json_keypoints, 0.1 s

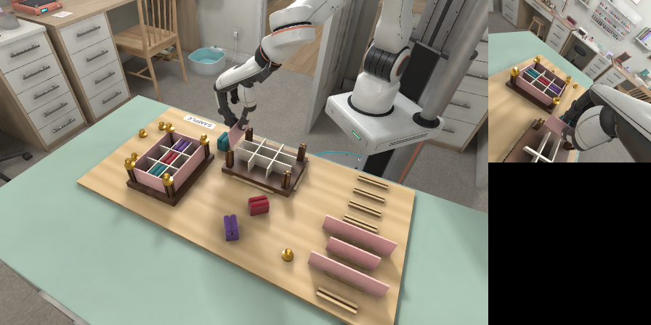R 639 120 140, -4 5 -100, 68 -73 -7, 0, tips 21 56 176, 33 76 178, 8 76 178, -15 61 80, -31 59 76. Camera 853 740 632, -25 -67 -70, -94 35 1
{"arm": {"points": [644.2, 113.3, 259.4, 632.3, 127.1, 140.4, 645.8, 112.4, 139.0], "thumb": [21.1, 55.5, 176.0], "index": [33.0, 75.8, 177.8], "middle": [8.3, 75.9, 178.0], "ring": [-14.8, 61.4, 79.7], "little": [-31.2, 58.8, 75.7]}}

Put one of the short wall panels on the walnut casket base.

{"arm": {"points": [639.5, 118.7, 256.7, 631.4, 129.0, 137.0, 645.1, 114.5, 136.5], "thumb": [22.6, 68.8, 171.3], "index": [31.5, 68.8, 175.2], "middle": [8.3, 69.4, 175.3], "ring": [-15.0, 61.6, 78.9], "little": [-30.2, 58.8, 76.4]}}
